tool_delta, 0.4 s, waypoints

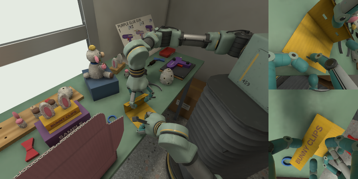R 29 453 429, 7 99 -9, 60 -12 -79, 53, tips 0 -33 134, 30 18 136, -30 18 136. L 69 504 368, -22 63 74, -18 -77 61, 10, tips 0 0 147, 17 -10 108, -17 -10 108. Base. Camera 516, 1 66 75, 100 -2 0

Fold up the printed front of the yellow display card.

R499505500500500500499t500501500i500500500m500500500 L500494505502500500505t500493496i500500500m500500501 B500499500
